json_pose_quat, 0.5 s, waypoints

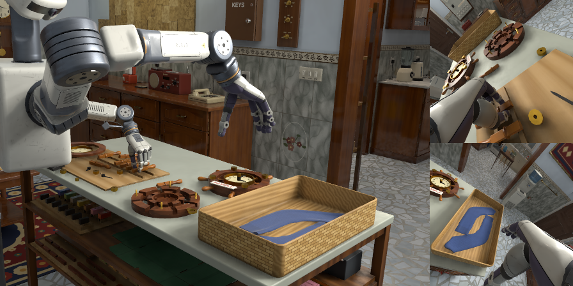R 435 -449 353, 0 0 -100, 100 0 0, 96, tips 15 -12 123, 21 106 124, 4 106 125, -13 107 122, -28 104 102. L 501 306 31, 0 0 -100, -20 98 0, 2, tips 15 -34 124, 16 -60 125, 6 -44 73, -10 -40 65, -21 -39 59. Base. Camera -231 -1323 599, 54 80 -25, 83 -55 3
{"right": {"position": [0.435, -0.449, 0.353], "rotation": [0.001, 0.708, 0.706, 0.001], "gripper": 0.096, "thumb": [0.015, -0.012, 0.123], "index": [0.021, 0.106, 0.124], "middle": [0.004, 0.106, 0.125], "ring": [-0.013, 0.107, 0.122], "little": [-0.028, 0.104, 0.102]}, "left": {"position": [0.501, 0.306, 0.031], "rotation": [0.001, 0.101, -0.995, 0.000], "gripper": 0.002, "thumb": [0.015, -0.034, 0.124], "index": [0.016, -0.060, 0.125], "middle": [0.006, -0.044, 0.073], "ring": [-0.010, -0.040, 0.065], "little": [-0.021, -0.039, 0.059]}, "base": [0.000, 0.000, 0.000]}

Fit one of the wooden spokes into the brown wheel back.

{"left": {"position": [0.499, 0.271, 0.077], "rotation": [-0.001, 0.029, -1.000, 0.000], "gripper": 0.000, "thumb": [0.016, -0.046, 0.121], "index": [0.017, -0.050, 0.122], "middle": [0.006, -0.044, 0.067], "ring": [-0.010, -0.040, 0.059], "little": [-0.021, -0.040, 0.054]}}
